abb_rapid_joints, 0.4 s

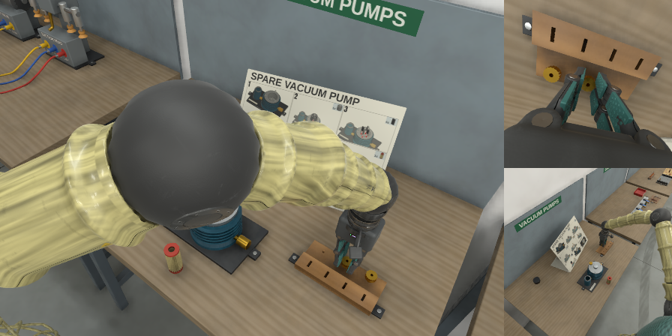R joints 133 42 -2 83 -36 -47 -9, 741 -651 920, -1 0 -100, -1 100 0, 21. Torso joints 676. Base. Camera 237 -739 1653, 58 42 -70, 60 -80 2
MoveAbsJ [132.6,42.0,-2.3,82.6,-35.7,-47.2,-9.4], vmax, fine, tool0;
g_MoveTo 20.7;
Set_torso [676.2];
Set_base [0.0,0.0,0.0];

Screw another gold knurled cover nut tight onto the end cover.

MoveAbsJ [137.0,41.8,-2.9,84.0,-36.5,-50.1,-10.5], vmax, fine, tool0;
g_MoveTo 0.0;
Set_torso [677.0];
